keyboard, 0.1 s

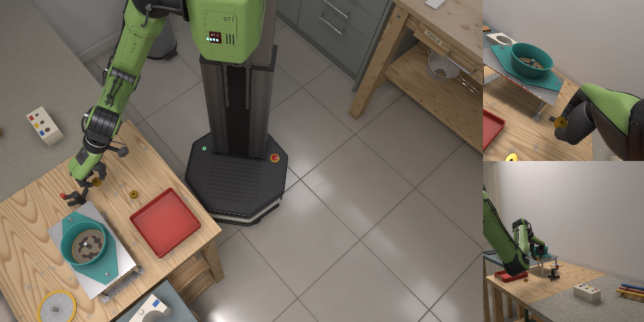R -422 1021 430, -1 100 -1, -79 -1 -61, 10, tips 15 30 124, 15 64 126, 7 45 63, -10 42 56. Base. Camera 1166, 0 90 43, 100 1 0

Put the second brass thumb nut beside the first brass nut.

> d6 f19 w11 q2 x10
